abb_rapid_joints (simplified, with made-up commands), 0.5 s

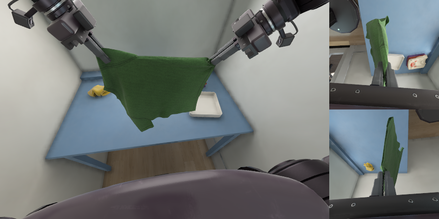R joints 157 70 -120 112 -75 45 -118, 445 -230 497, 25 53 -81, -97 18 -18, 2. L joints 142 38 -109 93 -79 48 55, 491 115 509, 9 -36 -93, 99 -10 14, 4. Torso joints 787. Base. Camera 133 -13 689, 58 -9 -81, -16 -99 0
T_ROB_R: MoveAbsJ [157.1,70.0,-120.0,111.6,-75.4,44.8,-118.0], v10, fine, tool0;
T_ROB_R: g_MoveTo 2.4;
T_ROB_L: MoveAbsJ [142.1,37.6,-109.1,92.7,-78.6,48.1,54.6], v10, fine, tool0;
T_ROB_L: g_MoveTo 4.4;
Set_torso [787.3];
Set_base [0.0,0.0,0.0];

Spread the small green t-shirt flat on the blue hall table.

T_ROB_R: MoveAbsJ [157.3,70.2,-119.9,111.8,-75.6,44.7,-118.0], v20, fine, tool0;
T_ROB_R: g_MoveTo 3.2;
T_ROB_L: MoveAbsJ [142.2,37.7,-109.0,92.9,-78.7,48.1,54.5], v20, fine, tool0;
T_ROB_L: g_MoveTo 4.1;
Set_base [-0.7,0.0,0.0];
